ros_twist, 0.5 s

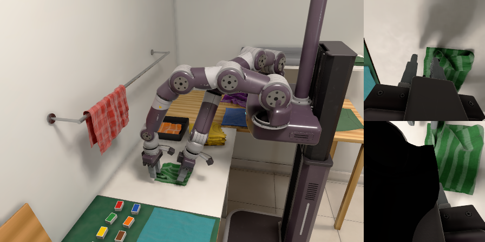R 406 217 814, 36 6 -93, 22 -97 3, 29. L 525 225 815, 0 -4 -100, -12 -99 4, 29. Base. Camera 128 1053 1565, 26 -84 -48, -96 -27 -5

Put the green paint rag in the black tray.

right_twist: {linear: {x: 0.006, y: -0.016, z: 0.052}, angular: {x: 0.04, y: 0.07, z: -0.06}}
right_gripper: {position: 0.032}
left_twist: {linear: {x: -0.003, y: 0.032, z: 0.093}, angular: {x: 0.05, y: -0.01, z: -0.22}}
left_gripper: {position: 0.033}
cmd_vel: {linear: {x: 0.000, y: 0.000}, angular: {z: 0.000}}
